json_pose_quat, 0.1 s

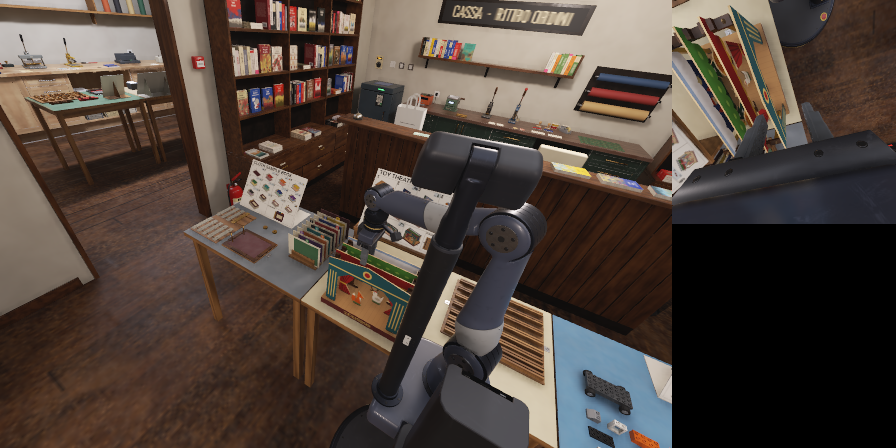R 177 368 361, 0 0 -100, -100 1 0, 50. Base. Camera -490 146 972, 72 38 -58, 52 -85 9
{"arm": {"position": [0.177, 0.368, 0.361], "rotation": [0.002, -0.705, 0.709, 0.000], "gripper": 0.050}, "base": [0.000, 0.000, 0.000]}

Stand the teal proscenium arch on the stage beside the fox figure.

{"arm": {"position": [0.162, 0.368, 0.372], "rotation": [0.000, -0.705, 0.709, 0.001]}}
